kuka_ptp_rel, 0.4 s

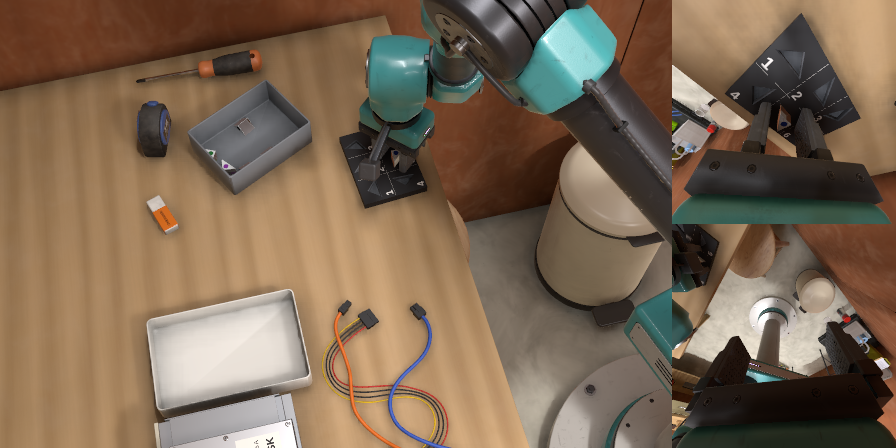R joints -44 48 82 -16 65 14, 571 164 275, 0 0 -100, 62 -78 0, 94. L joints 14 35 123 -51 25 152, 522 385 27, 0 -1 -100, 88 48 0, 32. Camera -129 766 1128, 46 -19 -87, -46 -89 -4

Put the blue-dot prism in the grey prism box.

L: GRIP(9.3)
